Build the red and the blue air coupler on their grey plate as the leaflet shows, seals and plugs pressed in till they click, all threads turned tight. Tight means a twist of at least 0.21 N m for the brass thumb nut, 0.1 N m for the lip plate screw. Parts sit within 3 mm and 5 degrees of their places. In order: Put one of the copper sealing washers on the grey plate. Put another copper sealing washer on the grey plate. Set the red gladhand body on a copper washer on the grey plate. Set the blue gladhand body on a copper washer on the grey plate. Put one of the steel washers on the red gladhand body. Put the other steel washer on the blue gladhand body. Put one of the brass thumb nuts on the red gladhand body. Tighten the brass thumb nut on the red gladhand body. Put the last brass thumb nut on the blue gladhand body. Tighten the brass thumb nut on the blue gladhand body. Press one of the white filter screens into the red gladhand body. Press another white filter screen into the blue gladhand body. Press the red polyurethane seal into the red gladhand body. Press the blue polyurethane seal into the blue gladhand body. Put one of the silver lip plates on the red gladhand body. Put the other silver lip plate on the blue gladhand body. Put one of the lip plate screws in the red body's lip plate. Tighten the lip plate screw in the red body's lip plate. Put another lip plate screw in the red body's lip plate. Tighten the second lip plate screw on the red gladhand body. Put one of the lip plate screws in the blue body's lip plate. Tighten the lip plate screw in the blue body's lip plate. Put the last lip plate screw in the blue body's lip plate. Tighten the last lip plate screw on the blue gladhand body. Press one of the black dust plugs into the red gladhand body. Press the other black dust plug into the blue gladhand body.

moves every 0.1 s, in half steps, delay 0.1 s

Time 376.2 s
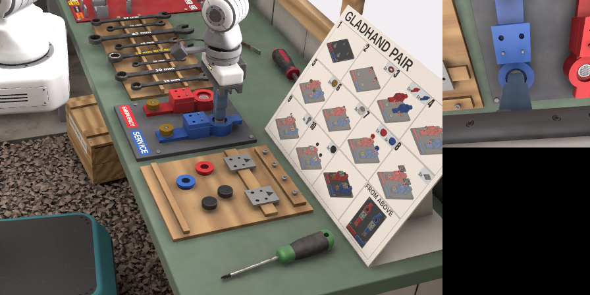C534 R509683543500600501467500594000e449560573

R500508500
R500510500
R500510500
R500512500
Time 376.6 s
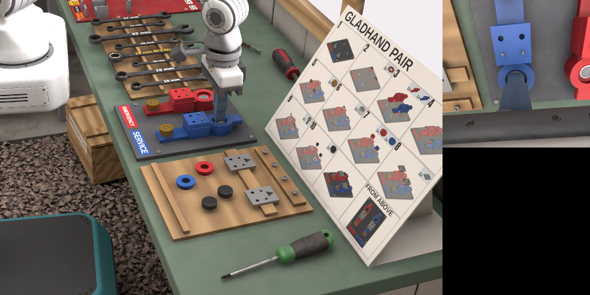C534 R509685543501600501467500594000e450561573

R500514500
R500514500
R500514500
hold
